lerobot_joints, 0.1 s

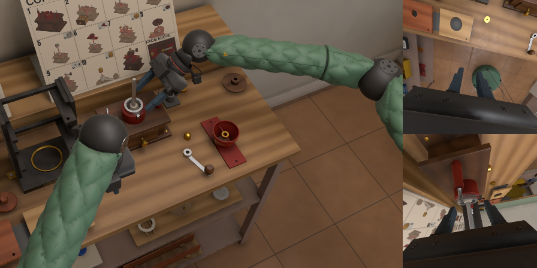R joints 90 9 -88 76 -61 52 -41, 826 318 938, -10 74 -67, -99 -14 0, 64. L joints 133 87 -107 126 107 -110 48, 508 507 1062, 0 1 -100, 12 -99 0, 30. Torso joints 513. Camera -17 624 2065, 49 -30 -82, -36 -93 12
{"right_j1.pos": 90.4, "right_j2.pos": 8.6, "right_j3.pos": -88.0, "right_j4.pos": 75.7, "right_j5.pos": -61.3, "right_j6.pos": 51.6, "right_j7.pos": -41.2, "right_grip.pos": 58, "left_j1.pos": 132.9, "left_j2.pos": 87.1, "left_j3.pos": -106.6, "left_j4.pos": 125.6, "left_j5.pos": 106.7, "left_j6.pos": -109.7, "left_j7.pos": 48.2, "left_grip.pos": 27, "t1.pos": 513.0}

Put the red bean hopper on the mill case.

{"right_j1.pos": 92.6, "right_j2.pos": 12.1, "right_j3.pos": -88.4, "right_j4.pos": 80.5, "right_j5.pos": -61.8, "right_j6.pos": 52.8, "right_j7.pos": -38.6, "right_grip.pos": 92, "left_j1.pos": 132.9, "left_j2.pos": 87.1, "left_j3.pos": -106.6, "left_j4.pos": 125.6, "left_j5.pos": 106.7, "left_j6.pos": -109.7, "left_j7.pos": 48.1, "left_grip.pos": 27, "t1.pos": 513.0}
